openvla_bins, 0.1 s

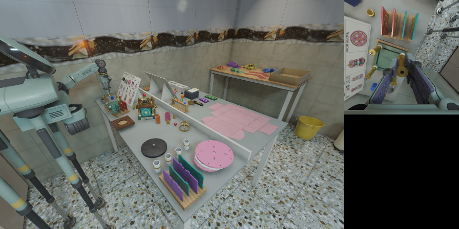R -577 -208 1298, 4 86 51, -56 44 -70, 18. Base. Camera 663, -4 -86 -51

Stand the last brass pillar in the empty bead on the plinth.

122 129 133 127 131 130 21 128 128 128
